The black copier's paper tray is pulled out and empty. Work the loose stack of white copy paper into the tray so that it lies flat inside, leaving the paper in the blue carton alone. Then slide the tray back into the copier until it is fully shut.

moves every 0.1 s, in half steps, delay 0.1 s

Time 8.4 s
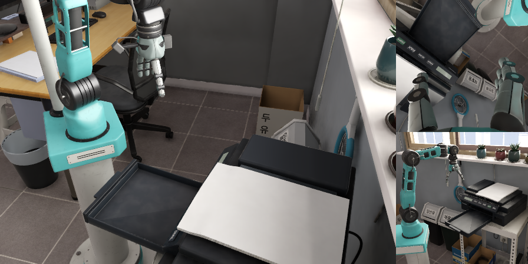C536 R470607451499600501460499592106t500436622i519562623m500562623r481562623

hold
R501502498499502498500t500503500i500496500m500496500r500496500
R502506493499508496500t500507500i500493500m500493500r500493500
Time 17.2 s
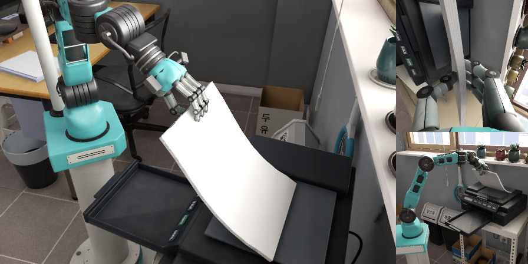C536 R498592399565570469563428470003t500488619i519505623m500506623r481505623

R454422522504500505500
R452440527502498506500
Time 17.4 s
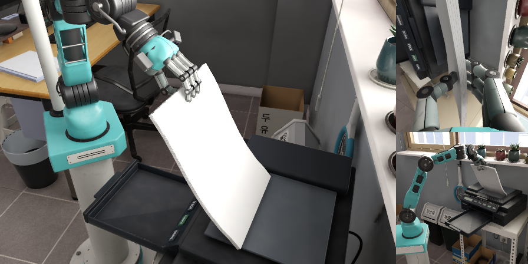C536 R493583401563572470565430469003t500488619i519505623m500506623r481506623

R447460534502498508500
R451482539505500509500t500516493m500487493r500486493
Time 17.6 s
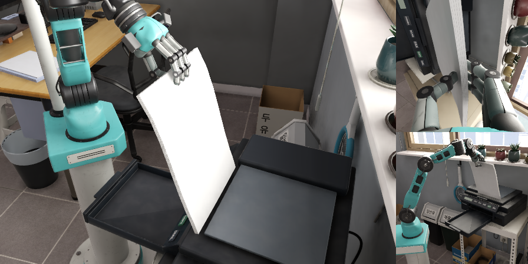C536 R487577404561574471567432469003t500488619i519506623m500506623r481506623

R454502543508500514500
R462524540512500521500
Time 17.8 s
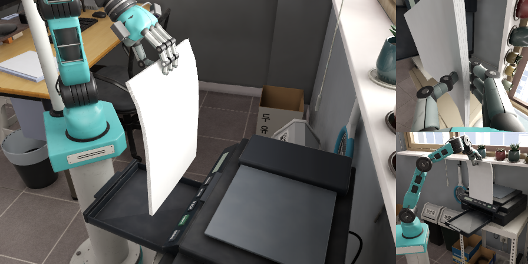C536 R481576409558577472570436467003t500488619i519506623m500506623r481506623

R469544538514500525500
R478560533515500529500
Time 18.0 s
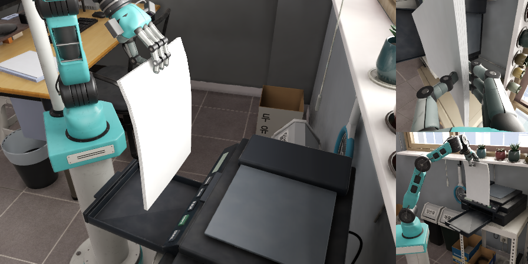C536 R477579413550583476575444464003t500488619i519506623m500506623r481506623

R482570532515500531500
R485578527516500533500
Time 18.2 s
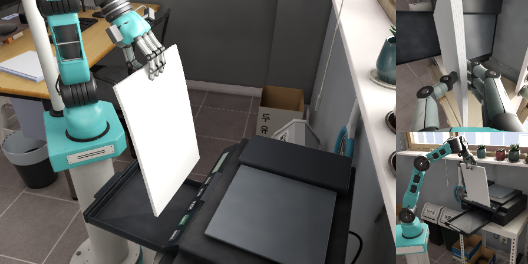C536 R475587416541589481581455461003t500487619i519505623m500505623r481505623

R485574527514500533500
R486570523513500532500
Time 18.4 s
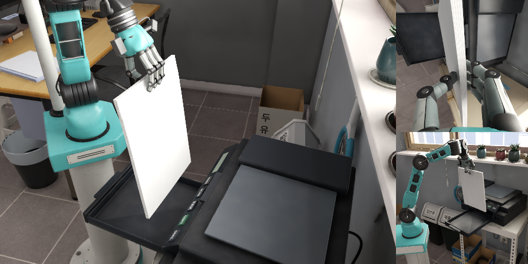C536 R473596420529595487586468459003t500487620i519505623m500505623r481505623

R487558520512500526500
R492544515509500518500
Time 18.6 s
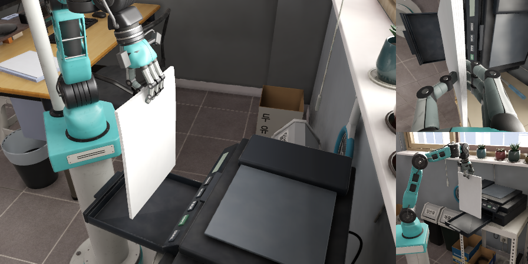C536 R471603422518598492589480458003t500487620i519505623m500505623r481505623

R495528510506500513500
R495512506502500508500
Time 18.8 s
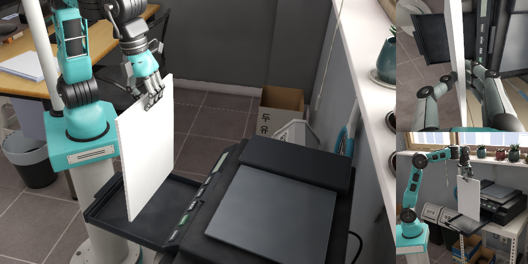C536 R470608424512599495590487458003t500487620i519505623m500505622r481505623

R499504502
hold
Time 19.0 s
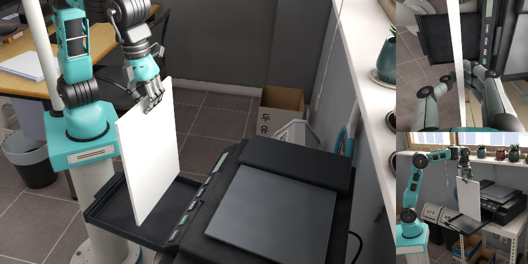C536 R470609425510599496590489458003t500487620i519505623m500505622r481505623

hold
hold
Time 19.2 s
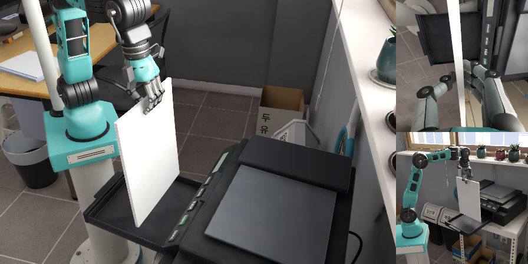C536 R470609425510599495590489458003t500487620i519505623m500505622r481505623

R500506500501500504500
R499518498502500506500
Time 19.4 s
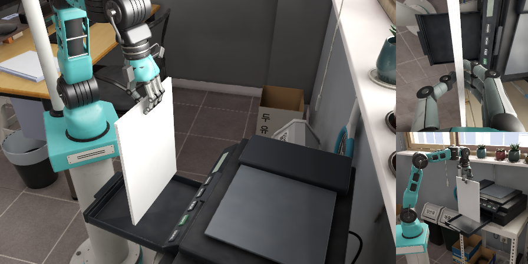C536 R470609425509599495590490458003t500487620i519505623m500505622r481505623

R499534498505500509500
R496542499506500515500
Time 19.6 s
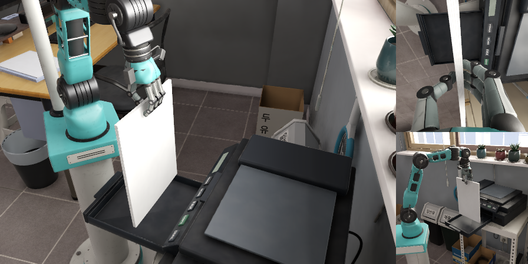C536 R470612424507600497590493458003t500487620i519505623m500505622r481505623

R485538506505500517500
R469530515504500515500
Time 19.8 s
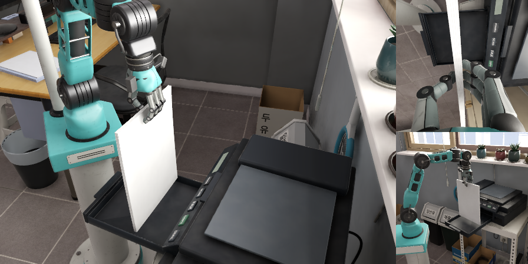C536 R469617425500600499591499458004t500486620i519505622m500505622r481504623

R450520523505500511500
R434514530505500509500
